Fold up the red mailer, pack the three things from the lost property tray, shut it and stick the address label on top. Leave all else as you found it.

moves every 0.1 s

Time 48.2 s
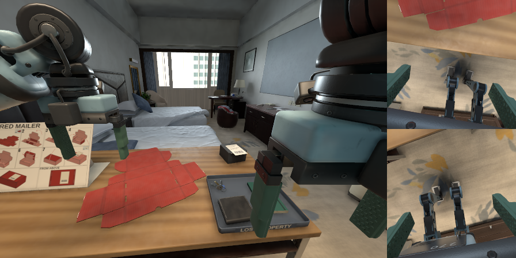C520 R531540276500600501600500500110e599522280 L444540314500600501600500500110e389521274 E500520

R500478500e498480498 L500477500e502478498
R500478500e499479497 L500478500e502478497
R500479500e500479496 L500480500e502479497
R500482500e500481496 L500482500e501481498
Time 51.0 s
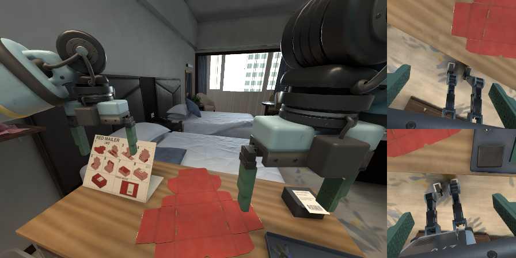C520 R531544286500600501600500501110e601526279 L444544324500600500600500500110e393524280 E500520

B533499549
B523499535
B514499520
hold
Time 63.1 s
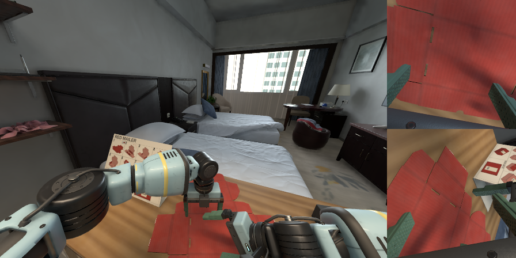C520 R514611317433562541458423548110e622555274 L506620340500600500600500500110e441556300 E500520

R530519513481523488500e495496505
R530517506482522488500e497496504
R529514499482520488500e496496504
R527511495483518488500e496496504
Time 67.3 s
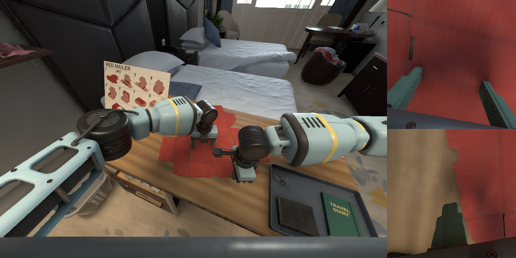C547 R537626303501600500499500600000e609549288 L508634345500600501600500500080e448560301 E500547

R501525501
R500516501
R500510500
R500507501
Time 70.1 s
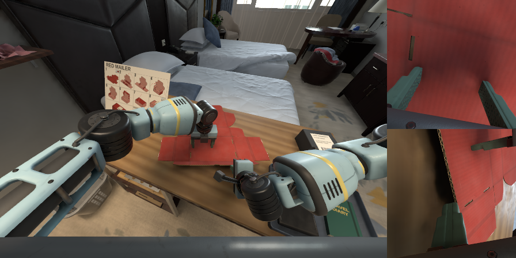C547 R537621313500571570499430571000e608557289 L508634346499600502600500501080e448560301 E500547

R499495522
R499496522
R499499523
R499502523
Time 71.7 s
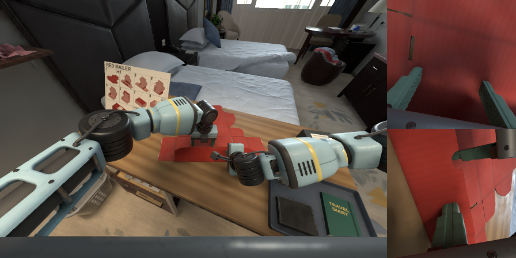C547 R536625333500570571499429570000e607556290 L508634346500600502600500501080e448560301 E500547

hold
hold
hold
R502496495495499500500
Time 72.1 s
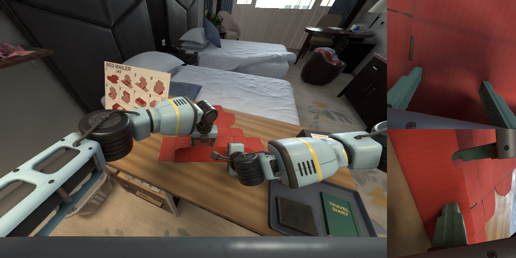C547 R536625332499571571499429571000e607556290 L508634346500600501600500501080e448560301 E500547

R503487487491499500500
R503487480490500500500e507483497
R505492474490500501500e510487494
R521502471488497506500e534493473
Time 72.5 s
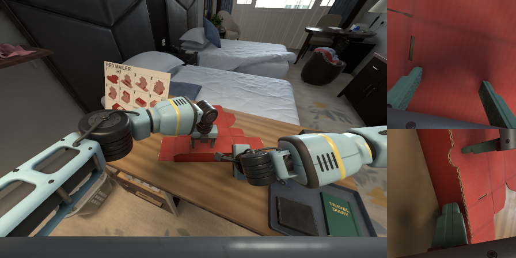C547 R538620321497580559499441580000e611550288 L508634345500600501600500501080e448560301 E500547

R538510473487495512500e556496448
R545516481487495515500e556498437
R542520492488496514500e541498444
R530517503492497509500e522497466
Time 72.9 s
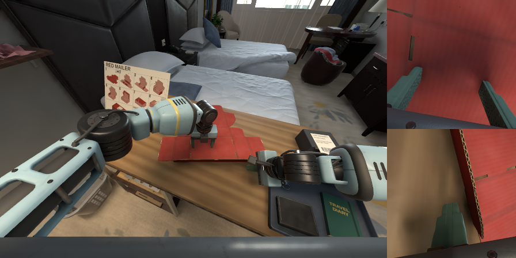C547 R556627314477587543504456590000e632549264 L508634345500600501600500501080e448560301 E500547

R518511512496499504500
R511503518494499501500
R508496523490499500500
R501492528488499500500
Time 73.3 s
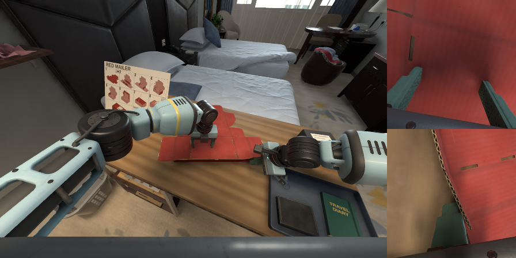C547 R561627322475591533503466594000e632545264 L508634345499600501600500501080e448560301 E500547

R493492530487498500500
R484494527486498500500
R479496522485499499500
R477498515485499499500
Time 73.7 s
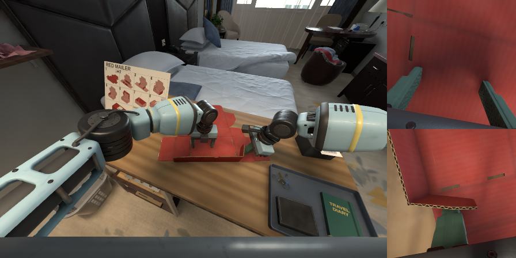C547 R553624332475596512500487599000e622541278 L508634345499600501600500501080e448560301 E500547

R477499508487498500500e474499525
R476500501490499500500e478498519
R477501495494500500500e484499513
R479502491e491499507
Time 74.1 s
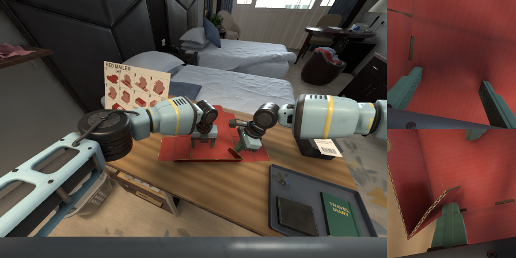C547 R544624332475597500498500600000e612541286 L508634345500600501600500501080e448560301 E500547

R483505488e495501504
R487505488e497499502
R491506488
R496504494
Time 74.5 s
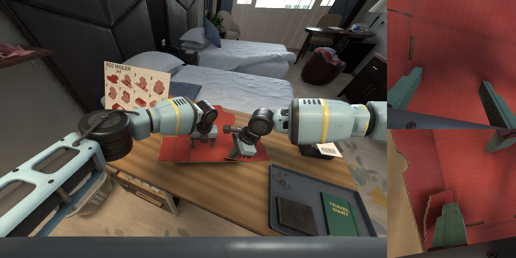C547 R538626326475597500499500600000e610540288 L508634345500600501600500501080e448560301 E500547

hold
hold
R501502504
R504502522497508499500
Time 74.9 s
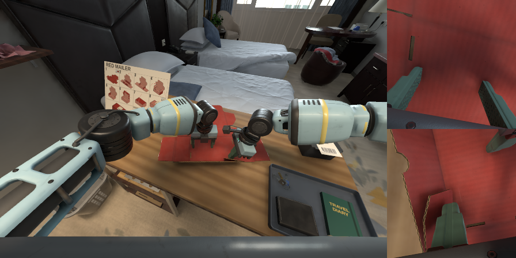C547 R538626327475597500500500600000e610541288 L508634345500600501600500501080e448560301 E500547

R507501543495518498500
R513500549494527496500e480500513
R520501544493533494500e480497512
R525501539494536493500
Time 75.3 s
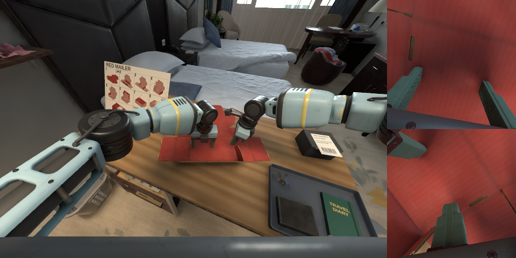C547 R545625346481598500543508590000e602541293 L508634345500600501600500501080e448560301 E500547

R527502534495537493500
R529502531496538494500
R530502528497537494500e489499506
R530503527497537493500e486499506
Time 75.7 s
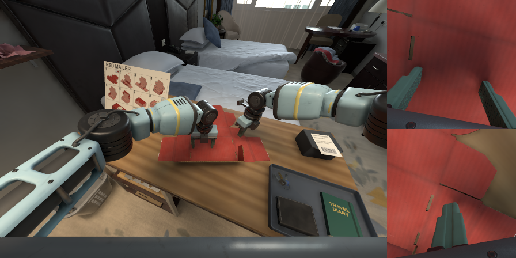C547 R557625359491600502585507552000e597542296 L508634345500600501600500501080e448560301 E500547

R529502527498537493500e484504508
R527505524498535494500e483508508
R523507521498531495500e482514508
R515513514498519497500e487520505
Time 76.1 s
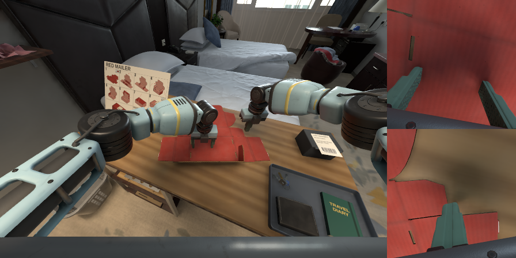C547 R567627367499600501600501508000e590545299 L508634345500600501600500501080e448560301 E500547

R508520507499507498500
R504520504500501499500
R501514503
hold
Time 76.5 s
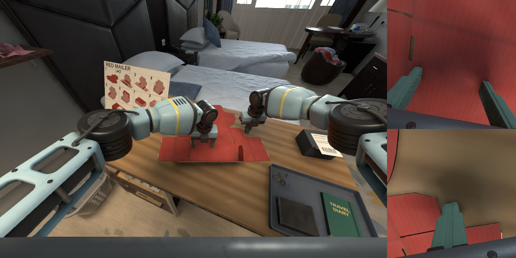C547 R569633369500600500600500502000e587551300 L508634345500600501600500501080e448560301 E500547

R500506501
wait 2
R495504501
R490502501
R490502501
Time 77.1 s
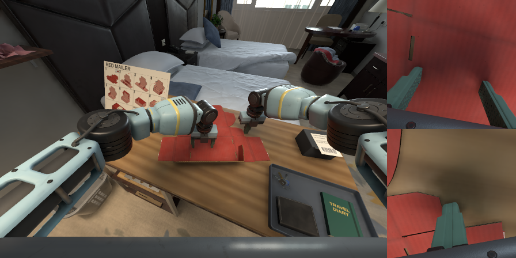C547 R568633369501600500600499502000e586551300 L508634345500600501600500501080e448560301 E500547

R495501501500500501500
R495500501500500503500
R495498501499500506500
R494495501499499511500
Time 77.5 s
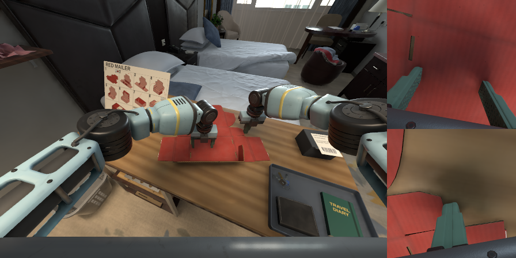C547 R567632369499600500600501501000e587551299 L508634345499600501600500501080e448560301 E500547

R494493501499499518500
R492491501500500524500
R491490501500500529500
R487489501499499532500
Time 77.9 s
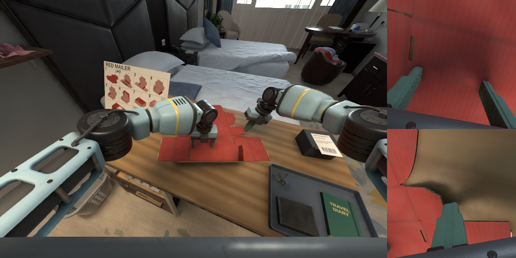C547 R566627369466594500594534501000e595555296 L508634345500600501600500501080e447560301 E500547

R484489501499499532500
R480489501501497527500
R477490501504494521500
R473492500509488512500e498503500
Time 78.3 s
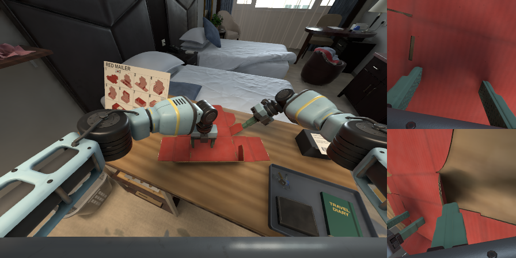C547 R561620369432574500573568505000e594563295 L508634345500600501600500501080e448560301 E500547

R470497500515483504500e502497500
R468502499520477498500
R468505500523473494500
R472507502524471489500
